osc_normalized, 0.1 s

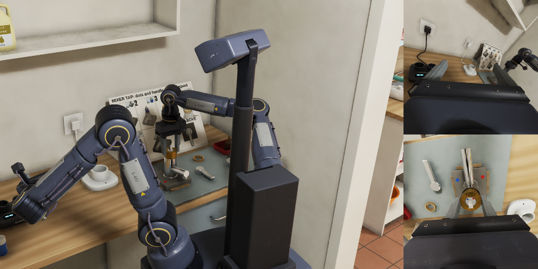R 536 -51 965, 0 0 -100, -15 99 0, 47. L 335 448 1090, 93 -36 -7, -31 -86 40, 110. Base. Camera -1034 662 1843, 80 -43 -42, -46 -89 4

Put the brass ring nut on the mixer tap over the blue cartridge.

[0.004, 0.003, -0.018, 0.000, 0.000, 0.000, 0.31, 0.000, 0.000, 0.000, 0.000, 0.000, 0.000, -1.00, 0.000, 0.000, 0.000]
